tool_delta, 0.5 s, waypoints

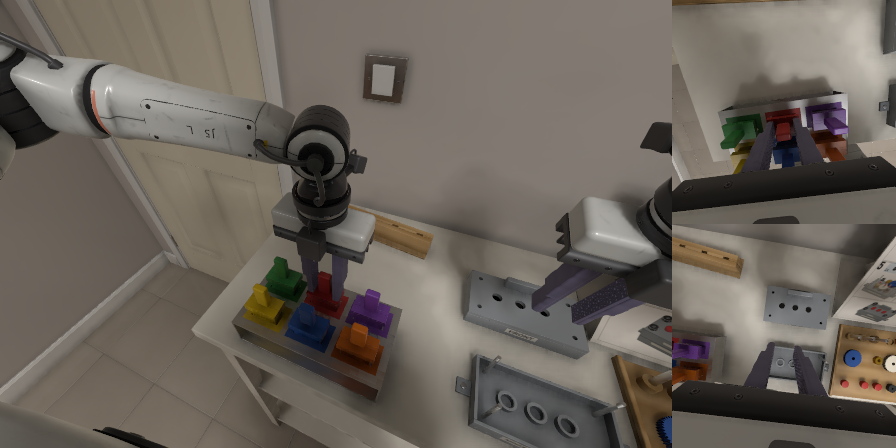R 286 314 181, 8 98 18, 92 0 -39, 34. L -18 391 261, 0 100 0, 92 0 -39, 34. Base. Camera 501, 0 69 73, 100 0 0

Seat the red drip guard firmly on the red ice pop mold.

R501500499500499502500 L496491430500500500499 B500500500
